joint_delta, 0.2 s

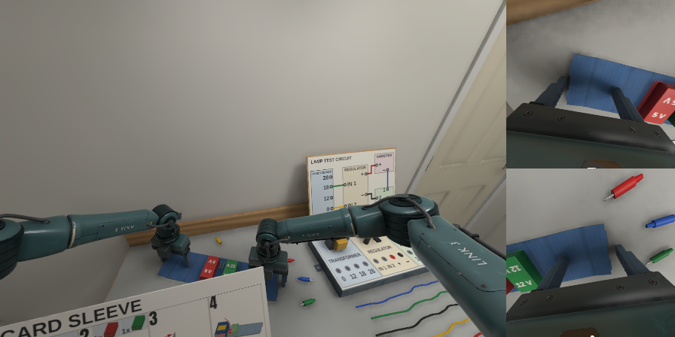R joints 79 25 -109 93 -102 69 -90, 429 -94 17, -2 -3 -100, -31 -95 3, 88. L joints 83 31 -115 73 -89 62 -154, 531 221 18, 1 4 -100, -30 -95 -4, 85. Torso joints 485. Base. Camera 120 -10 592, 88 -10 -47, -11 -99 0

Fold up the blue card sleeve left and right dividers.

R491505503498491478497499 L488501507491510489487503 B500500500
